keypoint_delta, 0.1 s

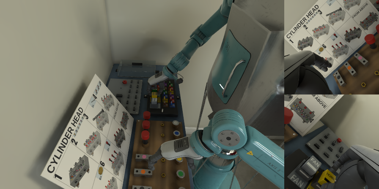R 64 594 711, -1 100 2, -100 -1 8, 12, tips 13 28 124, 15 66 125, 7 45 63. L 89 500 266, 3 100 0, 100 -3 -8, 96, tips 15 12 123, 21 -106 124, 4 -106 125. Base. Camera 647, 0 64 77, 100 0 0

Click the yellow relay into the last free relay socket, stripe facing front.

R500494500505500500496500500t500499500i500502500m500500500 L500500500500499500500499500 B500500500
